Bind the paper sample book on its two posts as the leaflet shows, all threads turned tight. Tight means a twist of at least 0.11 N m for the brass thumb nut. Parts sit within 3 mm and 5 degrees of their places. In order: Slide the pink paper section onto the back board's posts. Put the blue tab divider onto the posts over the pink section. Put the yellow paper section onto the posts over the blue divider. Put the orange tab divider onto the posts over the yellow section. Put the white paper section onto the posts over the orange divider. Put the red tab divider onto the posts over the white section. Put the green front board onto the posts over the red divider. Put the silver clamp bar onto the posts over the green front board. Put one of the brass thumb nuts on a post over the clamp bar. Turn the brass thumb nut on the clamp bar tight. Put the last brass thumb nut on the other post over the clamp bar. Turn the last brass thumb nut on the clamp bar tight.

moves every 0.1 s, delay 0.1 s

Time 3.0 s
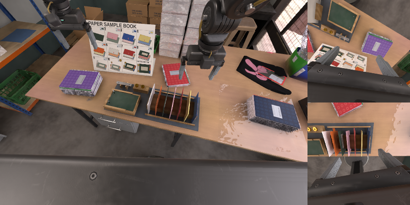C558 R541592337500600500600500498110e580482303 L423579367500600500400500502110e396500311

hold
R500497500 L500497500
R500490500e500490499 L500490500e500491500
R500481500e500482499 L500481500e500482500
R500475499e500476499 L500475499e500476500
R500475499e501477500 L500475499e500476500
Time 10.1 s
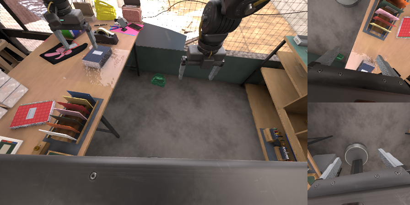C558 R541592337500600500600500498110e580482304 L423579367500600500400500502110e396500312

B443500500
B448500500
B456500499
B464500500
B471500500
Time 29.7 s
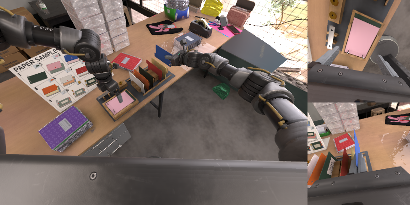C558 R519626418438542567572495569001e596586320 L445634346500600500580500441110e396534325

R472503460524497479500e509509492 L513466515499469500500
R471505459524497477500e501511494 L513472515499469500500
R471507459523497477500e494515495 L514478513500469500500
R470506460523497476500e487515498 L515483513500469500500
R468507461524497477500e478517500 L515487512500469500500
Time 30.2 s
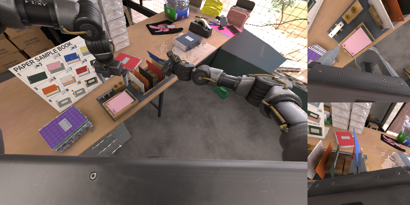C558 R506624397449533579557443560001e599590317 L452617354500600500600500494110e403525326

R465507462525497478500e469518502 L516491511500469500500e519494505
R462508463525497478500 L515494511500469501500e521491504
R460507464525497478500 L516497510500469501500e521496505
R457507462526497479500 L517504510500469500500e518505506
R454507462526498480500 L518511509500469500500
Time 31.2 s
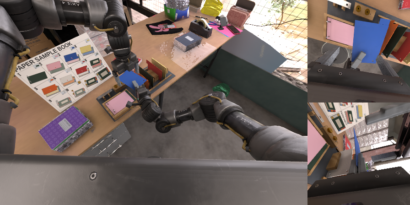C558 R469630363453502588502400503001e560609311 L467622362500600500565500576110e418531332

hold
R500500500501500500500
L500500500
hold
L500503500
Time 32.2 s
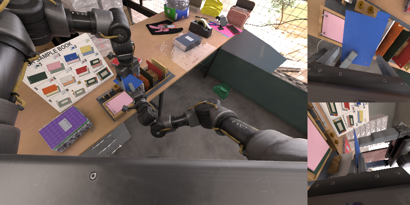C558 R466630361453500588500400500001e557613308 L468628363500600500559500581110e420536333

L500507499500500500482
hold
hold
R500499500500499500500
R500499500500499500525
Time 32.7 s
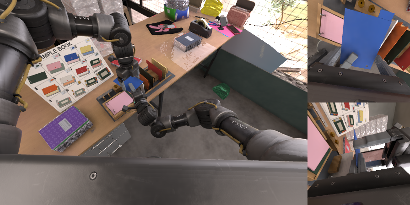C558 R466630361453500588500400500001e557613308 L468631362500600500559501581100e420538333

hold
L500500500501501500500
hold
hold
hold
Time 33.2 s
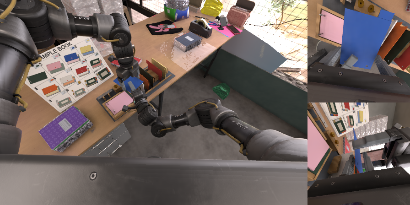C558 R466630361452500588500400500026e558613308 L468631363500600500560500580100e420538333

R503500494 L497500501
R508500485e508512490 L493500502
R515501473499500501500e517523479 L490500502500502500500
R523501462499500502500e526532467 L488500500500506500500
R531502470494499507500e537530464 L488501496500512500500
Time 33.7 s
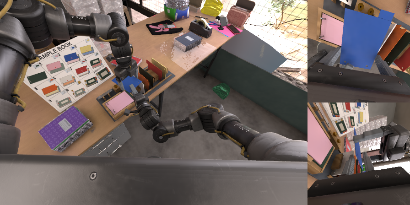C558 R470630354452501588500400501026e561617304 L465631363500600500561500579100e418538333

R536505494487498514500e549515477 L489502492500519500500
R538508519481498520500 L489504489500526500500
R536510532478498522500 L487505488500531500500
R534510537476498522500 L486505486500534500500
R534510537476499522500 L485505485500535500500e485493495
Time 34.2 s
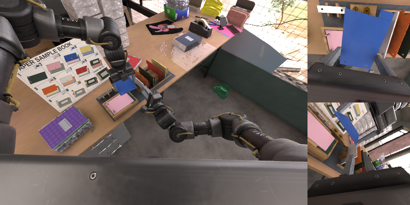C558 R488634358447512584530410531026e587619298 L458633358500600501590500544100e410536331

R535510537475500522500 L485504484500535500500e487493495
R535510537475501521500 L485504484499535500500e487494495
R536510539474501521500 L485505485499535500500e486495495
R535511538474502520500 L485506485500535500500
R535512539473503519500 L485509485500535500500
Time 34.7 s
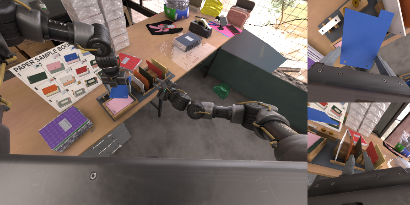C558 R503639375442525578555441559026e602609302 L451635351500600500600500492100e405534329

R534514541473504518500 L486512485500535500500
R532516543474505517500e504483512 L486519488500534500500
R529519543476505515500e495486514 L487525490500532500500e487521498
R523517538480504513500 L489526491500528500500e487527498
R517513528485503509500 L492521494500521500500e489526498
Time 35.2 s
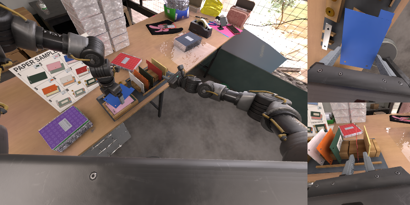C558 R520647397438539568571491570026e605599308 L444645345500600500577500436100e398540327

R510508516491502505500 L495514496500513500500e491518498
R505503507496501502500 L497506498
R502501502
hold
L501500500
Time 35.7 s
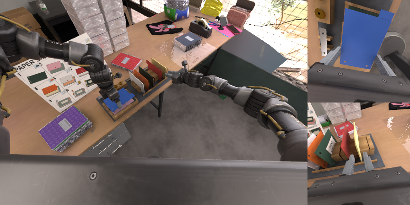C558 R522649402437542566572500569026e603598310 L443649344500600500569500427100e396545327

hold
hold
R499499499
hold
hold
hold
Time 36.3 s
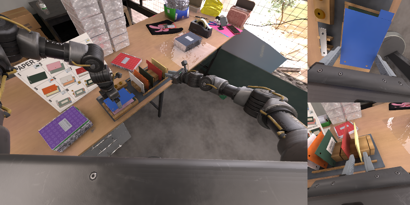C558 R522649402437542566572500569026e603598310 L443649344500600500569500428100e396545327

R494501507 L500503500
R487502514 L499507500
R479502521 L499511500
R477503524 L499512500
R479503522 L500513500
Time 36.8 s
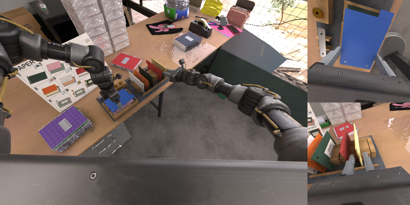C558 R517650408437542566572500569026e592598315 L443652344500600500569500428100e396547327

R484502517500501499474 L500513499
R492501509 L500509499
R497500503500500500500
hold
hold
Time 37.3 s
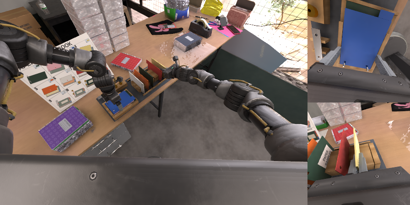C558 R511651413438542566573500569004e585598317 L443656344500600500569500428100e397550327

hold
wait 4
L500500500500500500510
R500499499 L500498500
R500488499 L500488500
R500474499 L501475500
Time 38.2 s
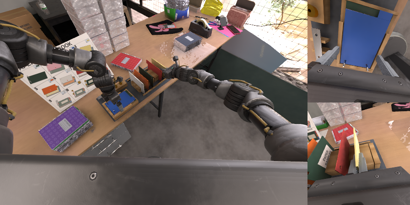C558 R511651413438542566573500569003e585598317 L443656344500600500569500428110e397550327

R501453499 L502458501500496500500
R502442496e527471507 L504448503500491500500
R499439489505499496500 L507446509500482500500
R494449481510498491500 L510451513500473500500e507468498
R485471471518497485500 L512456517499467500500e512472500
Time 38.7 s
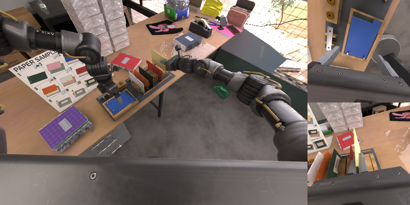C558 R511627411439542567572495569003e598586319 L445634346500600501580500440110e396534325

R479491465523496480500 L513460517499465500500
R475505461526497477500 L515467516500466500500
R474506461526497475500 L515474514500466501500
R472506461526497475500e483513500 L516481513500466500500e520487503
R470507462526497475500e475513503 L517486513500466500500e521486504
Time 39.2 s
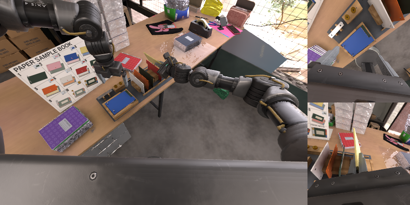C558 R502624395447534578560450563003e599590317 L451618353500600500599500488110e401527326

R467508463527497476500e464516504 L517490513500466500500e521491505
R465508465527497476500e455519503 L518494512500466500500e520499506
R462508466527497477500e446521501 L518501511500466500500
R459508465527497477500e439523497 L519508510500466500500e521507508
R456507464526498479500e437527490 L519516509500468500500e522509508
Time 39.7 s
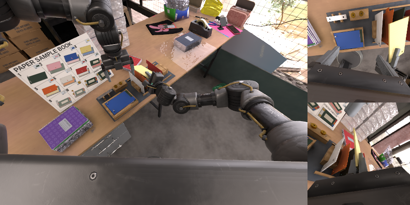C558 R486627377453518587527410533003e581597318 L459614359500600500590500544110e411524328

R454505464524497482500e443534480 L518521507500471500500e521513508
R461503469517498487500e458534475 L515522505500477500500
R472502478511498492500e474526478 L511518503501484500500
R485501488e487514487 L506510502501491500500
L503504500
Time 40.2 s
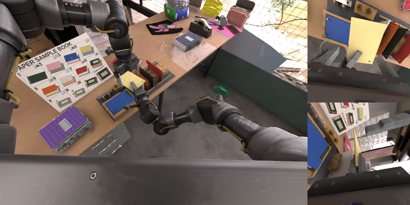C558 R468630362453502588501400502003e559611310 L467623362500600500562500579110e420530332

R499499499501500500500
hold
hold
hold
L500506499
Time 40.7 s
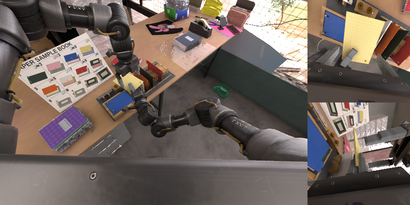C558 R466630361452500588500400500003e557612309 L468624363500600500559500580110e420531332

Re502504497 L500513499
L500515499
L500512500500499500500
L500509500
L499509499500500500482
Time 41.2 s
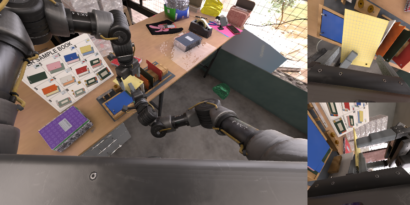C558 R466630361452500588500400500003e558613308 L468629362500600500559500581110e420535333

hold
L500502500
hold
R501499500500500500522
R500499500
hold
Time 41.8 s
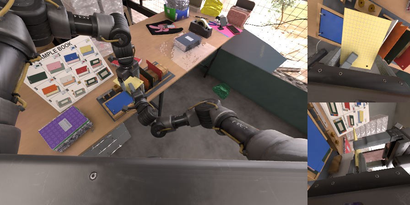C558 R466630361452500588500400500003e558613308 L468631362500600500559500581100e420536333

hold
hold
hold
R501500498 L499499500
R506500490e506508493 L495500501
R511501480e513517484 L491500502
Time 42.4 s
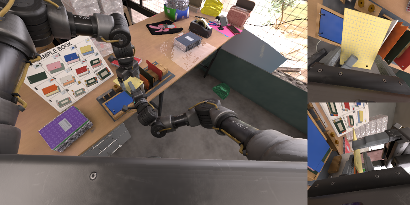C558 R467630359452500588500400500025e558614307 L467631362500600500559500581100e420536333

R518501467499500501500e521528472 L489500501500504500500
R523501461497499503500e528533463 L489500499500508500500
R526503473491499511500e535529464 L489501494500516500500
R524506492484498518500e536514479 L489503490500523500500
R519509509479498522500 L487504488500529500500
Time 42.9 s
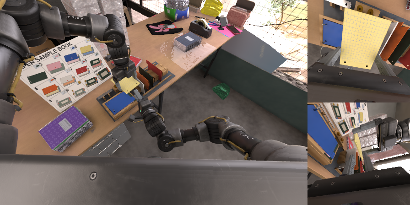C558 R476631347451504587508401509025e569625295 L462632362500600500571500571100e416536332

R516510516477498522500 L485505487500532500500
R514510519477498522500 L484505486500534500500
R514510519476499522500 L485504484500535500500
R515510518475500521500 L486504484500536500500e488492495
R516510518475501520500 L485504485500535500500
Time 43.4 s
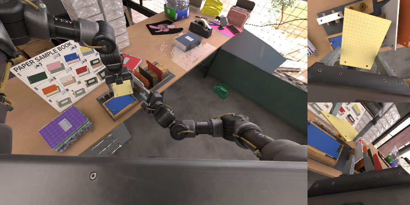C558 R484636355445517582542421545025e584622296 L455634355500600500597500522100e409534330

R516510519475502520500e525483509 L485505485500535500500
R515511520474503520500 L485506485500535500500
R513513521474504519500 L485510486500536500500e484509496
R512515522473504518500 L485516486500536500500e485516497
R510517523475505517500 L486522489500534500500e487519498
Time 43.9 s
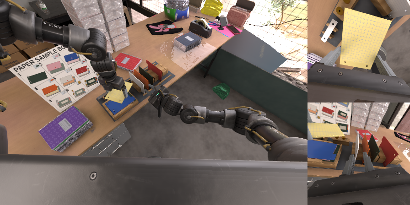C558 R491643366440534573566468568025e596614301 L447639347500600500590500457100e401534327

R508518523477505515500 L488526490500530500500e487524498
R505517518482504511500 L491524493500524500500e491523499
R503512514487502508500 L493519495500517500500e493517499
R501506507493501504500 L496510498500509500500
hold
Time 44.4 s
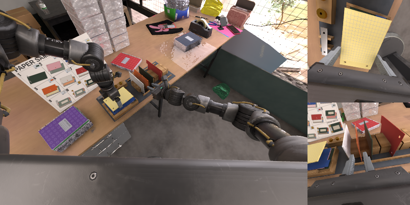C558 R494650374438542566573500569025e596612302 L443649344500600500569500428100e397543327

L501500499500501500500
hold
hold
R493501506 L500503500
R486502514 L500506500e495511499
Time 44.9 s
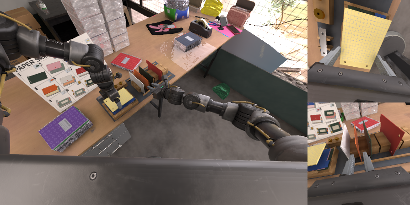C558 R493649374438542566573500569025e595612303 L443649344500600500568500427100e397543327

R479502521 L499510500
R477503524 L499512500
R479502522 L500514500
R485502517500500500474 L501513500501500500500
R492500509 L500508499
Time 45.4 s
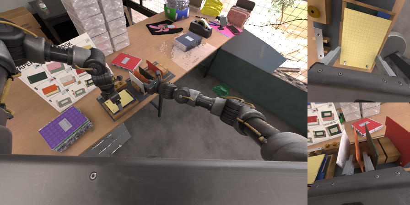C558 R484651384438542566573500569025e584611307 L443654343500600500569500427100e397548327

L500503500
hold
R500500500
hold
hold
hold
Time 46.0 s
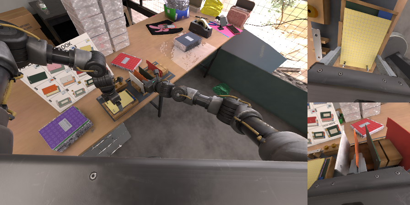C558 R482651386438542566573500569001e580611309 L443656344500600501568500427100e397550327

L500499499500500500510
hold
hold
L500500500
R500494500 L500494500
R500482500 L500483500
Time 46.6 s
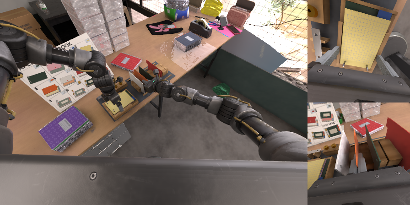C558 R482651386438542566573500569001e580611309 L443656343500600501568500427110e397550327

R500464499e510484511 L501466501500498500500
R501449498 L502451502499495500500
R502442495502499498500 L505445507499487500500
R502442491506499495500 L509448512500477500500
R500456487513498489500 L512453516500469500500
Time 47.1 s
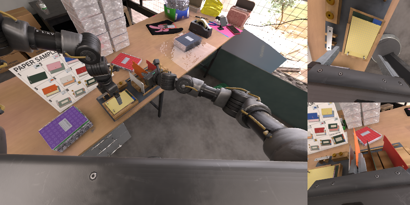C558 R483631385438542566572498569001e585604313 L444636345500600500576500435110e395538326

R497479483519497484500e504490506 L514458517500466500500
R495498480524497479500e498496503 L514464516499465500500
R493506478525497476500 L515470515499465500500
R492506479525497475500 L516478514500466500500e520481503
R491506480525497475500 L517484514500466501500e522484504
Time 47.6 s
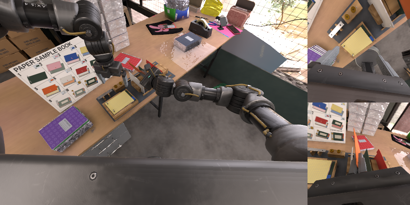C558 R481624376447535577561453564001e586599316 L451618353501600500599499488110e399528326

R490507481525497476500 L517489513500466501500e521491505
R489507484526497477500 L517492512500466500500e519497505
R487508486527497477500 L518497512500466500500e521496505
R485507487527498477500 L518503511500466500500e522500506
R482506487527498478500e458520489 L520511510500467500500e521509508
